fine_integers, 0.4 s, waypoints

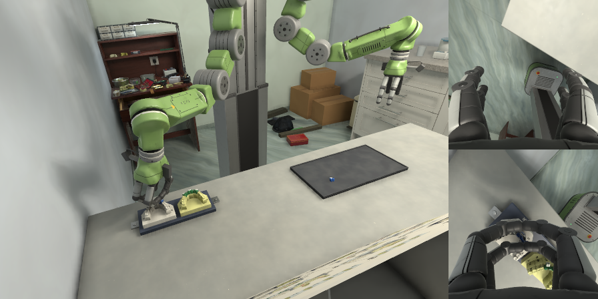R 276 -625 47, -15 -12 -98, -56 83 -2, 0, tips 18 -7 131, 18 5 131, -18 7 127, -18 -6 126. L 398 384 121, 0 0 -100, 23 -97 0, 126, tips 18 74 147, 18 -74 147, -18 -74 147, -18 74 147. Base. Camera 843 -742 504, -73 47 -50, 57 81 -7
27599,-62484,4733,8581,-28344,1138,0,1841,-719,13057,1842,498,13084,-1842,709,12693,-1842,-640,12585,39752,38381,12082,31182,3615,18,12610,1842,7399,14658,1842,-7408,14654,-1842,-7408,14654,-1842,7406,14654,0,0,0

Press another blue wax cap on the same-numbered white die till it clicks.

27486,-62250,4231,8515,-28129,869,0,1841,-587,13042,1842,115,12829,-1842,75,12831,-1842,-368,12888,39851,38157,12183,31262,3534,39,12610,1842,7400,14658,1842,-7408,14654,-1842,-7408,14654,-1842,7407,14654,-24,-9,-2
